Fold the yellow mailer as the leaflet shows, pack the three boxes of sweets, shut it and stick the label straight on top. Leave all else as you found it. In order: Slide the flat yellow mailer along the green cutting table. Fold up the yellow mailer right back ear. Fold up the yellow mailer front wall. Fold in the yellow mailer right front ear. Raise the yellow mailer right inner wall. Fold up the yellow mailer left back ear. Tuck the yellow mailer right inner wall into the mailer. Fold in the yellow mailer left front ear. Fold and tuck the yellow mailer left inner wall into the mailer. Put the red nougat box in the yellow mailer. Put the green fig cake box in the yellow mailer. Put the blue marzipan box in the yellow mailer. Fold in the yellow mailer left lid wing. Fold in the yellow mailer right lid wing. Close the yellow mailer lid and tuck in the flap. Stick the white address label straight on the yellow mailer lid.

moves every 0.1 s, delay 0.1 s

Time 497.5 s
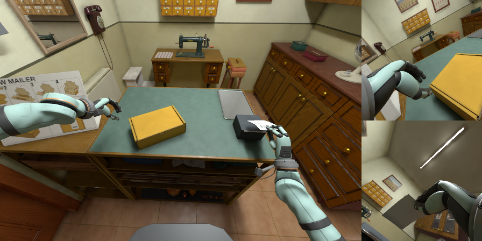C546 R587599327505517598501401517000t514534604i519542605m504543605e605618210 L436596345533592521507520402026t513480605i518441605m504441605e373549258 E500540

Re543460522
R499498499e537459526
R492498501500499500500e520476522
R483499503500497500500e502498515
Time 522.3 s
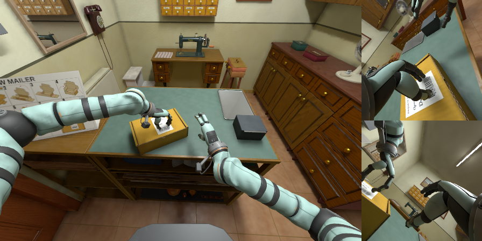C546 R520603334476553581485415551070t512498605i518581605m503581605e599616255 L481616347500600500420500441032t512483604i518438605m503438605e402560292 E500540

L479485487501495499500t501504500i500497500m500497500
L475486485501494499500i500498500m500498500
L474487484501494498500t500505500i500496500m500496500
L475487484501494498500t500503500i500498500m500498500
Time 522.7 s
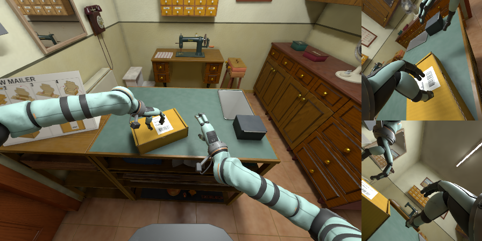C546 R520603334476553581485415551070t512498605i518581605m503581605e599616255 L473610342501600502424502435040t513487604i518435605m503434605e393555286 E500540

L475486485501493499500t500506500i500495500m500495500
L475486484501493499500t500502500i500498500m500498500
L474487484501494499500t500506500i500494500m500494500
L474487484501494499500t500502500i500498500m500498500
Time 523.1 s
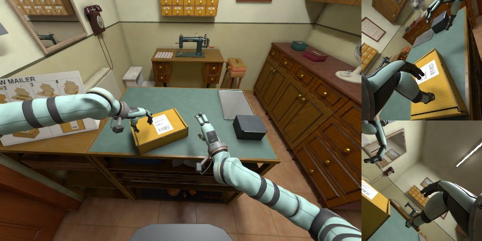C546 R520603334476553581485415551070t512498605i518581605m503581605e599616255 L461604335503600505432506427049t513491604i518430605m503430605e383551275 E500540

L475486484501494499500t500507500i500493500m500493500
L475487485501494499500t500502500i500498500m500498500
L476487485501494499500t500507500i500493500m500493500
L477487485501495499500t500502500i500498500m500498500
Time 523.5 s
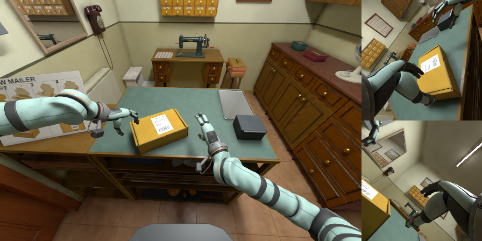C546 R520603334476553581485415551070t512498605i518581605m503581605e599616255 L450599329505600507439509421059t513496604i518425605m503425605e376545263 E500540

L482490488500496499500t500505500i500495500m500495500
L488493492500497500500
L494496496
L499498498500499500500
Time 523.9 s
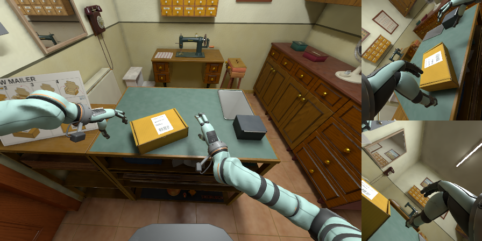C546 R520603335476553581485415551070t512498605i518581605m503581605e599616255 L442595324506599509444510418068t512501604i518420605m503420605e372540253 E500540

hold
hold
hold
hold
